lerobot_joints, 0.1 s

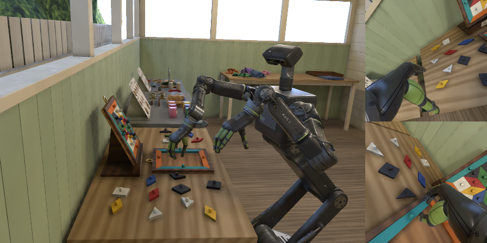R joints 102 19 -113 92 64 -51 69, 556 0 84, 0 0 -100, 95 32 0, 31, tips 15 24 124, 24 70 125, 7 70 125, -10 41 66, -21 39 60. L joints 55 65 -16 111 69 -102 26, 453 380 259, 0 0 -100, -100 0 0, 96, tips 15 12 123, 21 -106 124, 4 -106 125, -13 -107 122, -28 -104 102. Torso joints 359. Base. Camera 915 1416 666, -25 -93 -27, -97 25 3
{"right_j1.pos": 101.8, "right_j2.pos": 18.5, "right_j3.pos": -113.1, "right_j4.pos": 91.9, "right_j5.pos": 64.3, "right_j6.pos": -51.0, "right_j7.pos": 69.2, "right_grip.pos": 33, "right_thumb_x.pos": 15.2, "right_thumb_y.pos": 23.5, "right_thumb_z.pos": 124.3, "right_index_x.pos": 24.1, "right_index_y.pos": 70.0, "right_index_z.pos": 125.1, "right_middle_x.pos": 6.5, "right_middle_y.pos": 69.5, "right_middle_z.pos": 125.0, "right_ring_x.pos": -9.9, "right_ring_y.pos": 40.6, "right_ring_z.pos": 65.8, "right_little_x.pos": -21.0, "right_little_y.pos": 39.1, "right_little_z.pos": 59.9, "left_j1.pos": 54.9, "left_j2.pos": 64.6, "left_j3.pos": -15.5, "left_j4.pos": 111.1, "left_j5.pos": 68.6, "left_j6.pos": -102.1, "left_j7.pos": 26.2, "left_grip.pos": 100, "left_thumb_x.pos": 15.0, "left_thumb_y.pos": 12.0, "left_thumb_z.pos": 123.1, "left_index_x.pos": 21.1, "left_index_y.pos": -105.7, "left_index_z.pos": 124.2, "left_middle_x.pos": 4.0, "left_middle_y.pos": -106.2, "left_middle_z.pos": 125.3, "left_ring_x.pos": -12.6, "left_ring_y.pos": -106.9, "left_ring_z.pos": 121.5, "left_little_x.pos": -28.1, "left_little_y.pos": -104.4, "left_little_z.pos": 102.2, "t1.pos": 359.3, "forward.pos": 0.0, "left.pos": 0.0, "turn_left.pos": 0.0}

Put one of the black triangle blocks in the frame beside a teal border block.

{"right_j1.pos": 100.2, "right_j2.pos": 8.0, "right_j3.pos": -111.7, "right_j4.pos": 82.9, "right_j5.pos": 64.1, "right_j6.pos": -59.8, "right_j7.pos": 81.0, "right_grip.pos": 33, "right_thumb_x.pos": 15.0, "right_thumb_y.pos": 22.9, "right_thumb_z.pos": 124.4, "right_index_x.pos": 24.1, "right_index_y.pos": 70.1, "right_index_z.pos": 125.0, "right_middle_x.pos": 6.5, "right_middle_y.pos": 69.6, "right_middle_z.pos": 125.0, "right_ring_x.pos": -9.9, "right_ring_y.pos": 40.7, "right_ring_z.pos": 65.6, "right_little_x.pos": -20.6, "right_little_y.pos": 39.1, "right_little_z.pos": 60.1, "left_j1.pos": 54.9, "left_j2.pos": 64.6, "left_j3.pos": -15.5, "left_j4.pos": 111.2, "left_j5.pos": 68.6, "left_j6.pos": -102.1, "left_j7.pos": 26.4, "left_grip.pos": 100, "left_thumb_x.pos": 15.0, "left_thumb_y.pos": 12.0, "left_thumb_z.pos": 123.1, "left_index_x.pos": 21.1, "left_index_y.pos": -105.7, "left_index_z.pos": 124.2, "left_middle_x.pos": 4.0, "left_middle_y.pos": -106.2, "left_middle_z.pos": 125.3, "left_ring_x.pos": -12.6, "left_ring_y.pos": -106.9, "left_ring_z.pos": 121.5, "left_little_x.pos": -28.2, "left_little_y.pos": -104.4, "left_little_z.pos": 102.2, "t1.pos": 359.6, "forward.pos": -0.1, "left.pos": 0.1, "turn_left.pos": 0.0}
